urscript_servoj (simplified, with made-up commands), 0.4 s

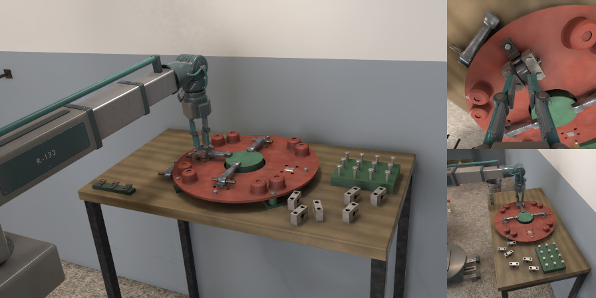R joints 9 94 147 103 0 -94 112, 751 -109 912, 0 -1 -100, 86 -51 1, 19. Torso joints 597. Camera -374 -805 1468, 80 44 -41, 44 -89 -9
servoj([0.1525, 1.6443, 0.147, 0.103, -0.0052, -1.6389, 1.9553])
rq_move(205)
set_torso([0.597])

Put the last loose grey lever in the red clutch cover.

servoj([0.0168, 1.6329, 0.101, 0.058, -0.0007, -1.6374, 1.3338])
